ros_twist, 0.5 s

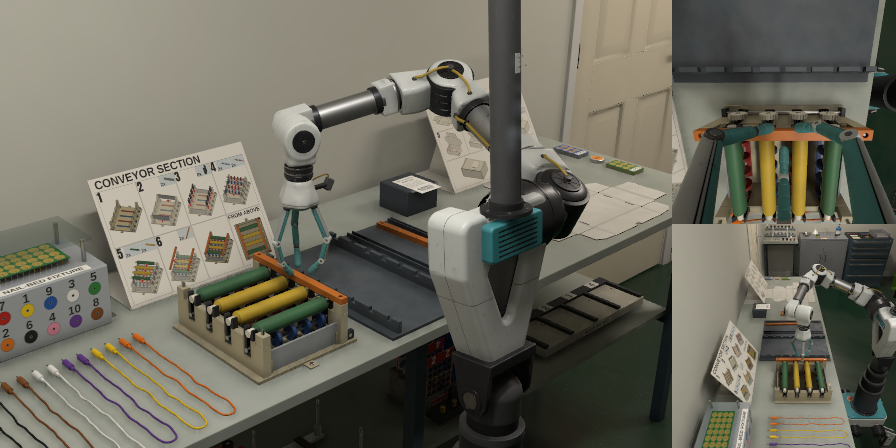R 500 50 127, 0 0 -100, -87 50 0, 36, tips 0 -24 200, 21 12 200, -21 12 200. Base. Camera -959 1253 1033, 69 -61 -39, -66 -75 1

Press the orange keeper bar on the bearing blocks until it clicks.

twist: {linear: {x: 0.000, y: 0.000, z: -0.030}, angular: {x: 0.00, y: 0.00, z: 0.00}}
gripper: {position: 0.035}
thumb: {thumb_x: 0.000, thumb_y: 0.000, thumb_z: 0.000}
index: {index_x: 0.000, index_y: 0.000, index_z: 0.000}
middle: {middle_x: 0.000, middle_y: 0.000, middle_z: 0.000}
cmd_vel: {linear: {x: 0.000, y: 0.000}, angular: {z: 0.000}}
